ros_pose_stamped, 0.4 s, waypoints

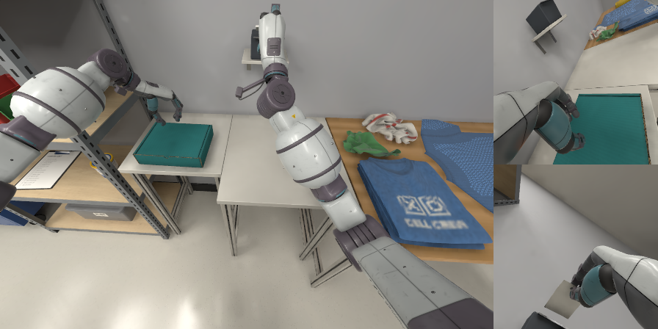R 889 -63 453, 100 -5 0, 0 1 100, 0, tips 22 50 153, 29 65 154, 6 67 154. L 862 320 148, 0 0 -100, -58 81 0, 37, tips 21 -29 154, 30 -86 154, 6 -87 154. Base. Head 0 48. Camera 217 0 584, 67 0 -74, 0 -100 0
right_pose: {position: {x: 0.8885, y: -0.0632, z: 0.4531}, orientation: {x: 0.509, y: 0.489, z: 0.488, w: 0.513}}
right_gripper: {position: 0.0000}
right_thumb: {thumb_x: 0.0217, thumb_y: 0.0502, thumb_z: 0.1528}
right_index: {index_x: 0.0295, index_y: 0.0654, index_z: 0.1545}
right_middle: {middle_x: 0.0065, middle_y: 0.0667, middle_z: 0.1543}
left_pose: {position: {x: 0.8620, y: 0.3197, z: 0.1477}, orientation: {x: -0.305, y: 0.952, z: 0.000, w: 0.002}}
left_gripper: {position: 0.0369}
left_thumb: {thumb_x: 0.0214, thumb_y: -0.0292, thumb_z: 0.1536}
left_index: {index_x: 0.0297, index_y: -0.0863, index_z: 0.1545}
left_middle: {middle_x: 0.0059, middle_y: -0.0867, middle_z: 0.1542}
base: {forward: 0.0000, left: 0.0000, turn_left: 0.000}
head: {pan: 0.001, tilt: 0.839}

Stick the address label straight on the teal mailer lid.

right_pose: {position: {x: 0.8479, y: -0.0504, z: 0.4613}, orientation: {x: 0.509, y: 0.489, z: 0.488, w: 0.514}}
right_gripper: {position: 0.0005}
right_thumb: {thumb_x: 0.0226, thumb_y: 0.0645, thumb_z: 0.1479}
right_index: {index_x: 0.0290, index_y: 0.0550, index_z: 0.1505}
right_middle: {middle_x: 0.0058, middle_y: 0.0625, middle_z: 0.1521}
left_pose: {position: {x: 0.8623, y: 0.3199, z: 0.1482}, orientation: {x: -0.305, y: 0.952, z: 0.000, w: 0.002}}
left_gripper: {position: 0.0373}
left_thumb: {thumb_x: 0.0212, thumb_y: -0.0289, thumb_z: 0.1535}
left_index: {index_x: 0.0297, index_y: -0.0867, index_z: 0.1545}
left_middle: {middle_x: 0.0059, middle_y: -0.0874, middle_z: 0.1542}
